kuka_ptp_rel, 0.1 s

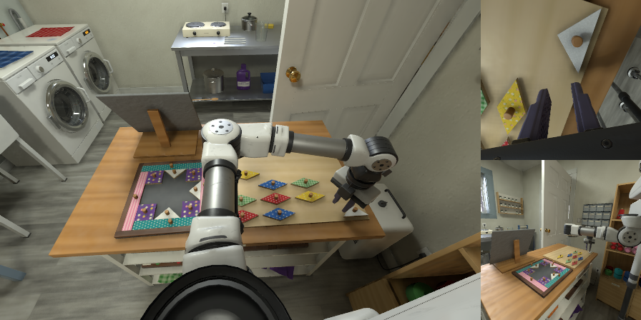R joints 7 89 92 109 92 88 -42, 465 -416 883, -1 0 -100, -96 -28 1, 26. Torso joints 647. Base. Camera 246 -22 1438, 65 -19 -74, -28 -96 0

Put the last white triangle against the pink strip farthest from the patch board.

PTP_REL {A1 2.28, A2 0.04, A3 0.10, A4 -2.12, A5 0.28, A6 -0.17, A7 -0.68}
